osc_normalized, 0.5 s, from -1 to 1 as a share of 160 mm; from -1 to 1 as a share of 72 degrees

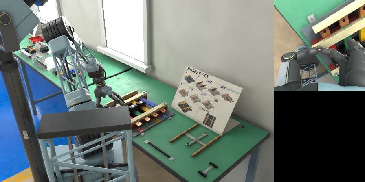R 675 -73 70, 0 -20 -98, 4 -98 20, 7, tips 0 -16 158, 30 95 176, 0 14 161, -30 95 177. Base. Camera -882 -93 1066, 86 -9 -49, -13 -99 -4

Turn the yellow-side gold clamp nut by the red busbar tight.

[-0.001, 0.000, 0.000, 0.001, -0.002, 0.014, 0.86, 0.000, -0.072, 0.031, 0.000, 0.000, 0.000, 0.000, 0.141, 0.087, 0.000, 0.000, 0.000, 0.000, 0.000, 0.000]
